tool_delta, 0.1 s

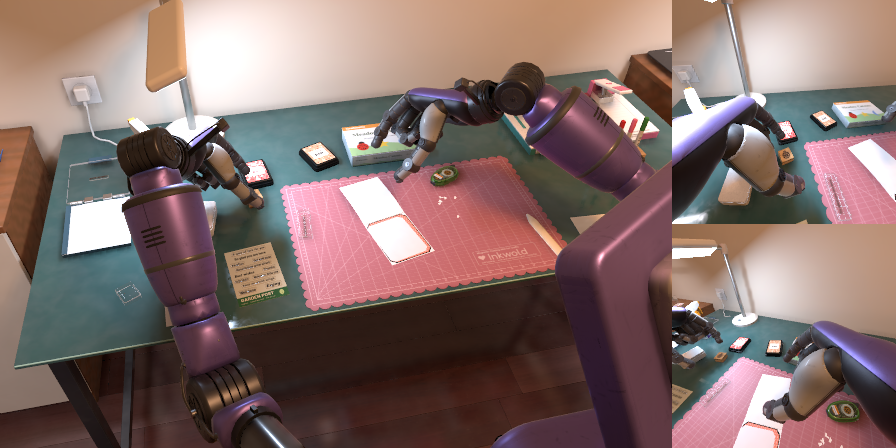R 120 841 1134, -58 79 -21, -34 0 94, 73, tips 27 14 218, 27 149 220, 11 76 130, -17 70 116, -37 68 104. L -213 875 1077, 55 82 17, 33 -2 -94, 70, tips 27 -15 218, 27 -147 220, 11 -76 130, -17 -71 116, -37 -68 104. Camera 967, -1 68 73, 100 1 0

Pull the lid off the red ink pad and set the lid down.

R500500501500500500499t500500500i500500500m500500500r500500500l500500500 L498455521503498500499t500500500i500500500m500500500r500500500l501500500
